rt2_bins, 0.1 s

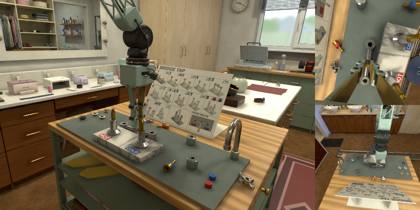R 903 -122 927, 0 0 -100, -100 -8 0, 15. Camera 323 -681 1257, 75 59 -30, 63 -78 4

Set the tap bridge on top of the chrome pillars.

0 128 128 131 128 128 128 245
